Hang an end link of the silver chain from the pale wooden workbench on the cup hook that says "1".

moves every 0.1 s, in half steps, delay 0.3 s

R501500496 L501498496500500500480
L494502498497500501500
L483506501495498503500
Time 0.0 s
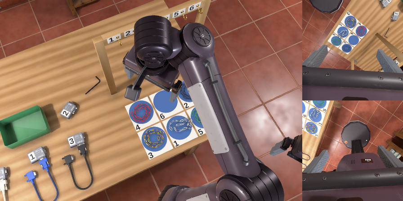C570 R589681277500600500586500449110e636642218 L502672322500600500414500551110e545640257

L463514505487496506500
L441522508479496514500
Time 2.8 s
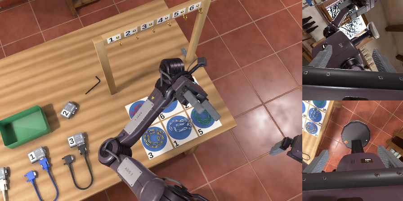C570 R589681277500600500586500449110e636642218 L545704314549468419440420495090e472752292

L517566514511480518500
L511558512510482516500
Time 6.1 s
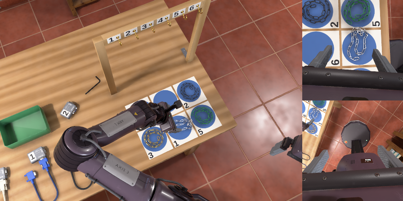C570 R589681277500600500586500449110e636642218 L528798338547587517533500406090e454688285

L498534506511472480460
L496532505509478484460
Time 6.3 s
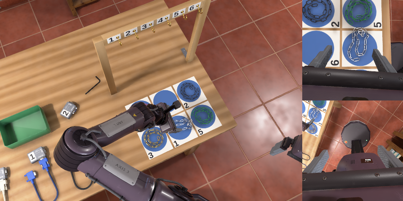C570 R589681277500600500586500449110e636642218 L528800339549585520538500407090e454689285

L497522501505488491460
L499512497503494497462
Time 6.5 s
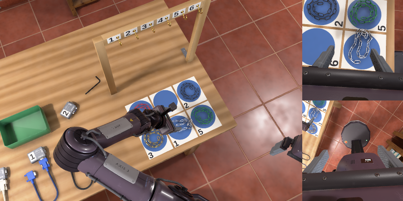C570 R589681277500600500586500449110e636642218 L527804340553580529547500412073e454691285

L501506496
L501500496500500500500
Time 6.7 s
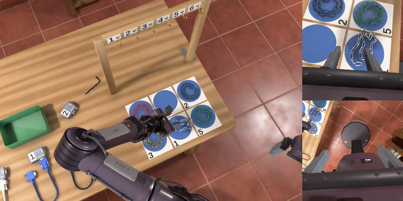C570 R589681277500600500586500449110e636642218 L527808340555575536555500416050e453694286

L501498498
hold
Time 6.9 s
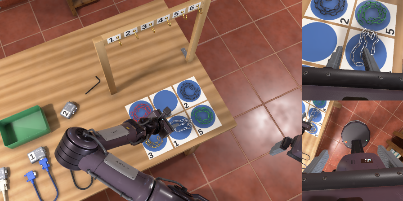C570 R589681277500600500586500449110e636642218 L527809341555574538557500418037e453696287

hold
hold
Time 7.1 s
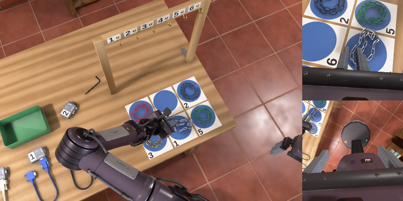C570 R589681277500600500586500449110e636643218 L527810340555574538557500418012e453696287

hold
L499502497
L499506497502500501500
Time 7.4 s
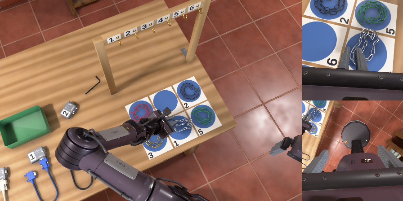C570 R589681277500600500586500449110e636643218 L527810341555574538557500418012e453696287

L501506496
L501506496
L501506498
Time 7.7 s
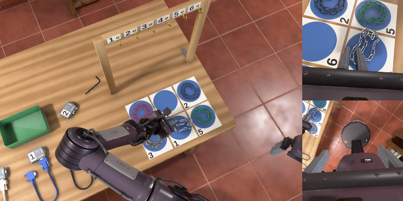C570 R589681277500600500586500449110e636642218 L527810341555574538557500418012e453696287

L501506498
L501506498
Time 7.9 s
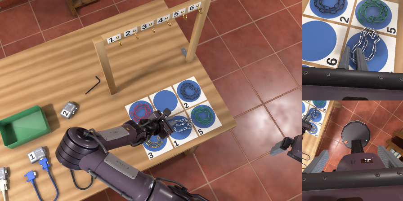C570 R589681277500600500586500449110e636643218 L527811341555574538557500418012e453697287

L499506497
L499506497
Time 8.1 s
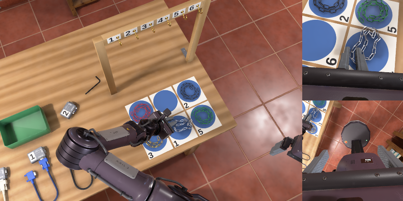C570 R589681277500600500586500449110e636643218 L527812341555574538557500418012e453698287

L501506496
L501498498
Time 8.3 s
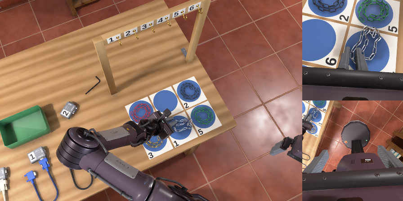C570 R589681277500600500586500449110e636643218 L527813341555574538557500418012e453699287

hold
hold
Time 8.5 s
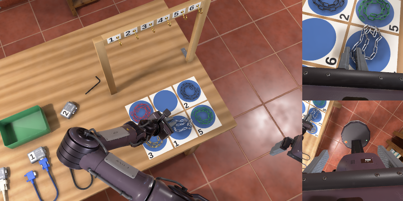C570 R589681277500600500586500449110e636642218 L527813341555574539557500418012e453699288

hold
hold
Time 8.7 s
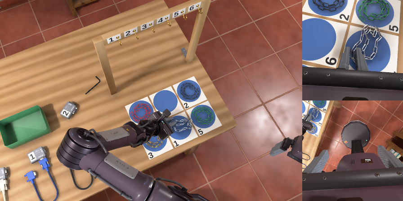C570 R589681277500600500586500449110e636642218 L527813341555574539557500418012e453699288

hold
L501498496500500500497
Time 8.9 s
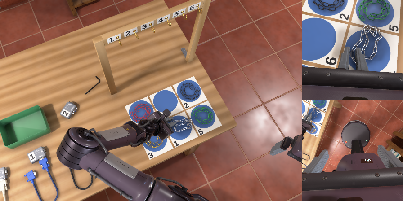C570 R589681277500600500586500449110e636643218 L526813341555574538557500418012e453699288

hold
L501498498
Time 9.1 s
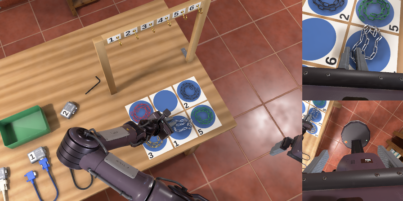C570 R589681277500600500586500449110e636643218 L526813341555574538557500418012e453699288

L501498498500500500497
hold
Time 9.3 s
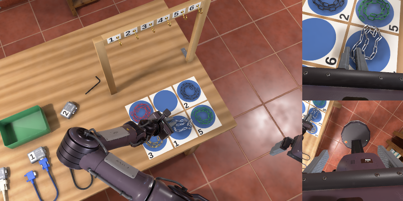C570 R589681277500600500586500449110e636643218 L527813340555574538557500418012e453699288

hold
L501498498500502500500
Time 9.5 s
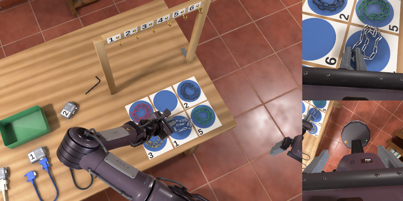C570 R589681277500600500586500449110e636643218 L527813341555574538557500418006e453699288

L503494499499506504500
L504488501498512508500
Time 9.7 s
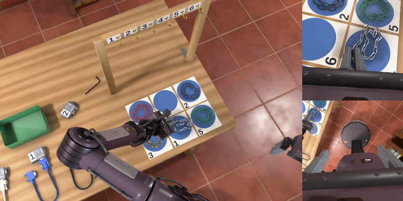C570 R589681277500600500586500449110e636643218 L527813341555574538557500418006e453699288

L505478504496522513500
L504474506492530516500
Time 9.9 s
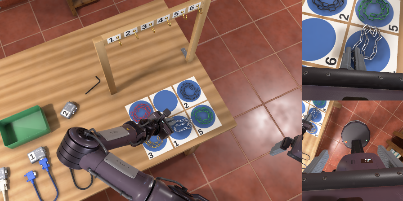C570 R589681277500600500586500449110e636643218 L527813341555575537556500417006e453699288

L508472509492536518500
L509472511492542518500
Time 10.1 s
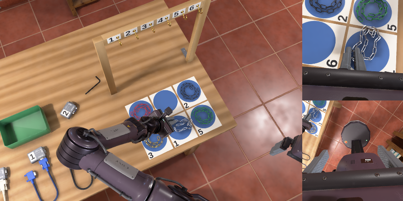C570 R589681277500600500586500449110e636642218 L527812341555577533551501414006e453699287

L511474512494546513500
L512480514498546508500
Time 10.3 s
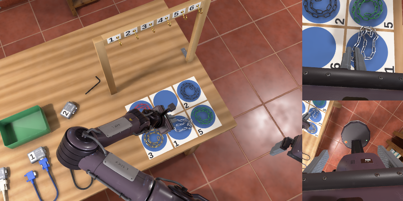C570 R589681277500600500586500449110e636642218 L528809342553582524540501408006e453697287

L508486513499542504500
L501492511499538502500
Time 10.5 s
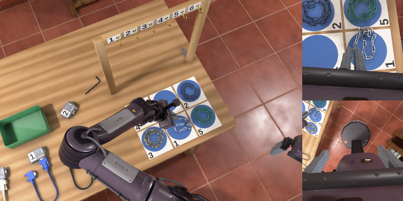C570 R589681277500600500586500449110e636643218 L529806344551585513523501403006e454700288

L489498507499530502500
L480500502500524500500
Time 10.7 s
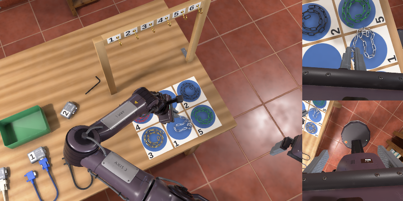C570 R589681277500600500586500449110e636642218 L530804346550586503506500400006e454705290

L475504498500518500500
L475508492500512500500
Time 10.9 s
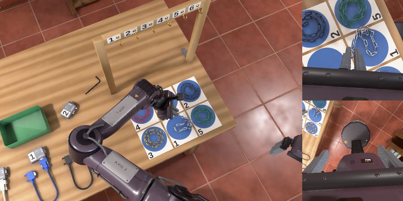C570 R589681277500600500586500449110e636642218 L530803347550586496492500400006e455712292

L478512482500508500500
L483514475
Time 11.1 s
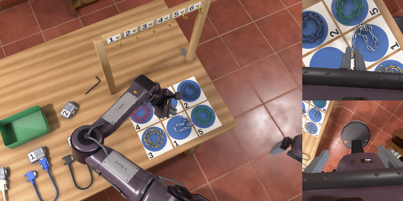C570 R589681277500600500586500449110e636642218 L527804348550586492484500401006e456715293

L491516470500502500500
L497520465
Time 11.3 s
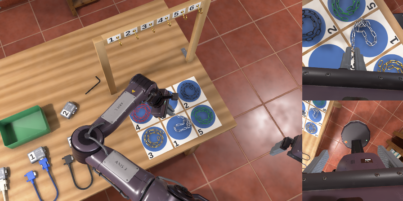C570 R589681277500600500586500449110e636642218 L524805347549586490480500402006e456716293

L498518468
L499514472
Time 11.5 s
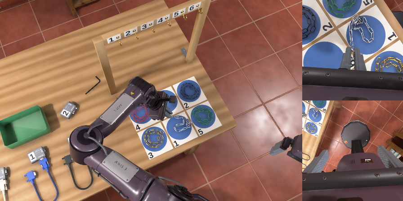C570 R589681277500600500586500449110e636642218 L523807344549586489479500402006e455714292

L499508479
L501504485502500501514
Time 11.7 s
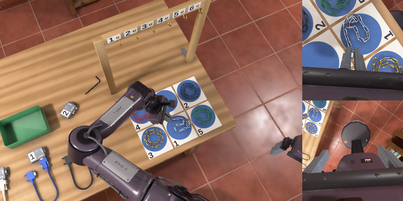C570 R589681277500600500586500449110e636642218 L523810341549586489478500402006e455711292

L500502494
hold
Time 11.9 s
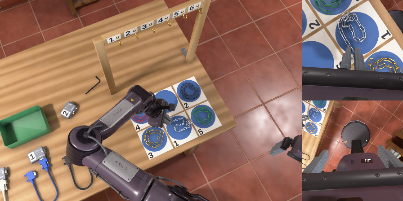C570 R589681277500600500586500449110e636642218 L522811338549586489478500402006e455709291

hold
hold
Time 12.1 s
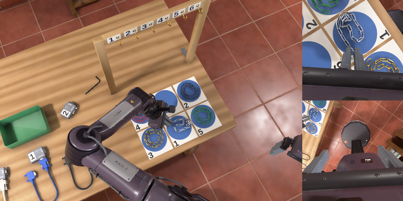C570 R589681277500600500586500449110e636642218 L522812337549587489478500402006e454708291

hold
L501496496
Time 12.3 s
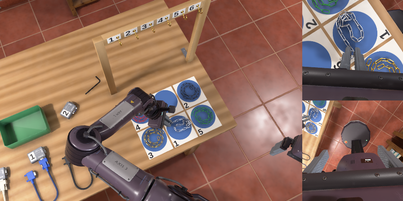C570 R589681277500600500586500449110e636642218 L522812337549587489478500402015e454708291

L501490496500498500500
L501486498500492500510
L500484500500478500500
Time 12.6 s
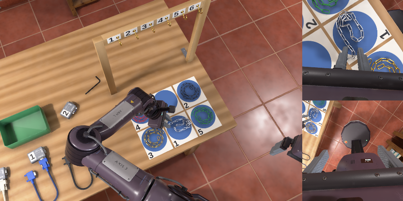C570 R589681277500600500586500449110e636642218 L522812337549587489478500402020e454708291

L499486502500464500500
L501490504500454500500
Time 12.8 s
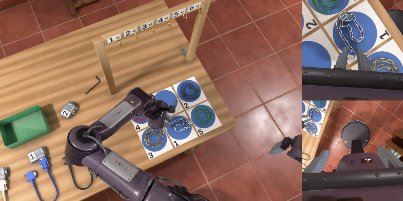C570 R589681277500600500586500449110e636642218 L522811337549587490479500402020e454708291

L500494506500448500500
L500496506502444501500
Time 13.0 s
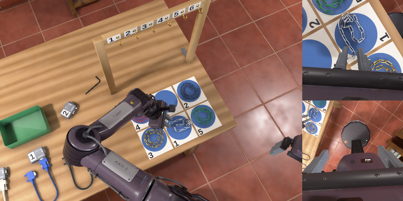C570 R589681277500600500586500449110e636642218 L522810337550587493487500401020e454704290

L500498506502444501500
L498498506500444500500
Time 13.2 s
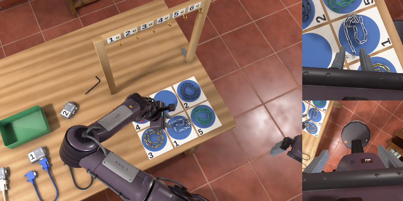C570 R589681277500600500586500449110e636642218 L522809338550587502504500400030e454699288

L496498505501444498500
L497496503501444498500
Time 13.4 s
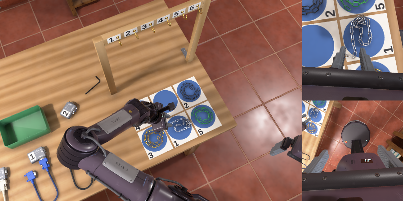C570 R589681277500600500586500449110e636642218 L522809339548587513526500403030e454696287

L497496503500446500500
L496498505502446501500
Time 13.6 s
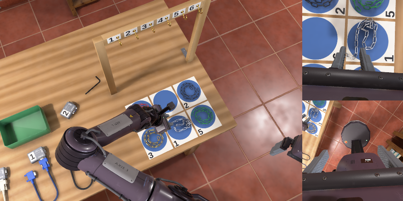C570 R589681277500600500586500449110e636643218 L522809340544587523546500411030e453694286

L495498503502444501500
L495498503499444502500
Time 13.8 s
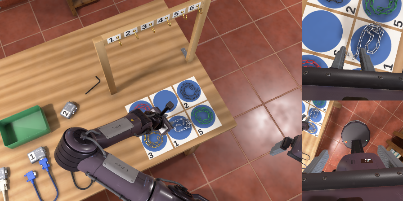C570 R589681277500600500586500449110e636643218 L521808341539587532564499423030e453693286

L495498503500446500500
L496496501500448500500
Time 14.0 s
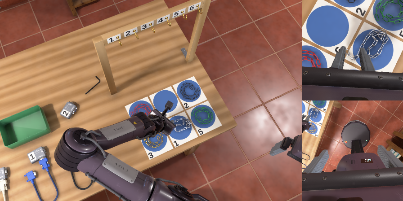C570 R589681277500600500586500449110e636643218 L521808342531586539579500438030e453695286

L496496501500452500500
L496498501500466500500
